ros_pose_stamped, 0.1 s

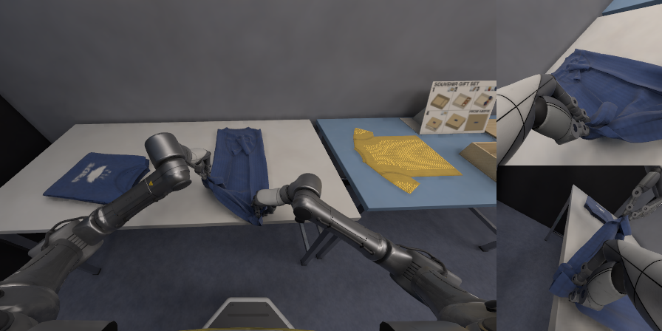R 466 -46 28, 3 14 -99, 23 96 14, 0, tips 17 40 135, 25 54 136, 5 56 137, -11 52 132. L 561 163 151, 0 0 -100, -95 31 0, 0, tips 17 -41 135, 26 -55 136, 8 -51 135, -11 -51 131. Base. Head 0 46. Camera 135 0 645, 69 0 -72, 0 -100 0
right_pose: {position: {x: 0.4659, y: -0.0464, z: 0.0279}, orientation: {x: 0.119, y: 0.990, z: 0.070, w: 0.007}}
right_gripper: {position: 0.0000}
right_thumb: {thumb_x: 0.0168, thumb_y: 0.0403, thumb_z: 0.1353}
right_index: {index_x: 0.0254, index_y: 0.0535, index_z: 0.1355}
right_middle: {middle_x: 0.0054, middle_y: 0.0558, middle_z: 0.1373}
right_ring: {ring_x: -0.0111, ring_y: 0.0517, ring_z: 0.1318}
left_pose: {position: {x: 0.5606, y: 0.1634, z: 0.1515}, orientation: {x: -0.587, y: 0.810, z: 0.001, w: 0.000}}
left_gripper: {position: 0.0000}
left_thumb: {thumb_x: 0.0169, thumb_y: -0.0411, thumb_z: 0.1352}
left_index: {index_x: 0.0256, index_y: -0.0545, index_z: 0.1359}
left_middle: {middle_x: 0.0078, middle_y: -0.0508, middle_z: 0.1348}
left_ring: {ring_x: -0.0113, ring_y: -0.0511, ring_z: 0.1311}
base: {forward: 0.0000, left: 0.0000, turn_left: 0.000}
head: {pan: 0.002, tilt: 0.804}

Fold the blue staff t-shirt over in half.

right_pose: {position: {x: 0.4696, y: -0.0500, z: 0.0375}, orientation: {x: 0.136, y: 0.989, z: 0.062, w: 0.009}}
right_thumb: {thumb_x: 0.0226, thumb_y: 0.0834, thumb_z: 0.1126}
right_index: {index_x: 0.0186, index_y: 0.0308, index_z: 0.1236}
right_middle: {middle_x: 0.0054, middle_y: 0.0391, middle_z: 0.1281}
right_ring: {ring_x: -0.0111, ring_y: 0.0516, ring_z: 0.1318}
left_pose: {position: {x: 0.5604, y: 0.1636, z: 0.1517}, orientation: {x: -0.587, y: 0.810, z: 0.001, w: 0.000}}
left_thumb: {thumb_x: 0.0229, thumb_y: -0.0830, thumb_z: 0.1132}
left_index: {index_x: 0.0186, index_y: -0.0300, index_z: 0.1234}
left_middle: {middle_x: 0.0056, middle_y: -0.0404, middle_z: 0.1282}
left_ring: {ring_x: -0.0113, ring_y: -0.0521, ring_z: 0.1313}
head: {pan: 0.003, tilt: 0.804}
